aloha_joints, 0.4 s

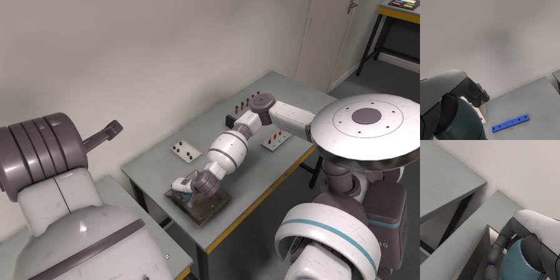R joints 98 25 -101 113 29 -87 102, 653 58 5, 9 -1 -100, 99 -9 9, 0, tips 24 44 133, 28 70 135, 8 54 91. L joints 36 114 28 98 111 -89 18, 502 515 675, 0 0 -100, -100 0 0, 119, tips 21 14 152, 30 -130 154, 6 -130 154. Torso joints 480. Base. Camera 100 610 1130, 41 -59 -70, -83 -56 -2
[0.624, 1.982, 0.489, 1.710, 1.945, -1.548, 0.318, 1.00, 0.021, 0.014, 0.152, 0.030, -0.130, 0.154, 0.006, -0.130, 0.154, 1.719, 0.439, -1.767, 1.978, 0.504, -1.515, 1.773, 0.00, 0.024, 0.044, 0.133, 0.028, 0.070, 0.135, 0.008, 0.054, 0.091, 0.480, 0.000, 0.000, 0.000]

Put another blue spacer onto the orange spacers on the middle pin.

[0.624, 1.983, 0.489, 1.711, 1.945, -1.548, 0.319, 1.00, 0.021, 0.014, 0.152, 0.030, -0.130, 0.154, 0.006, -0.130, 0.154, 1.737, 0.474, -1.746, 2.020, 0.525, -1.530, 1.756, 0.00, 0.025, 0.048, 0.131, 0.028, 0.067, 0.134, 0.009, 0.053, 0.085, 0.480, 0.000, 0.000, 0.000]
